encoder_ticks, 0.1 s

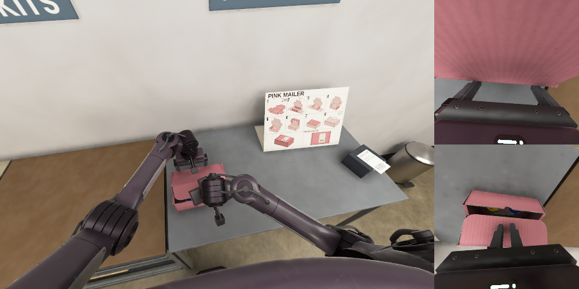R joints 9 24 -43 113 -37 -76 70, 428 -25 144, 45 13 -88, -28 96 0, 14. L joints 42 -5 -31 43 -45 -71 74, 587 6 67, 11 0 -99, -2 100 0, 110. Torso joints 916. Base. Head -12 50. Camera 131 -16 771, 62 -13 -77, -20 -98 0
2152,2316,1553,3337,1629,1183,2850,14,2524,1986,1693,2532,1532,1242,2889,110,916,0,0,2048,1917,2622

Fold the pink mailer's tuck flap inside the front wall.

2178,2337,1515,3313,1660,1212,2856,14,2524,1986,1693,2532,1530,1242,2888,110,916,0,0,2048,1917,2622
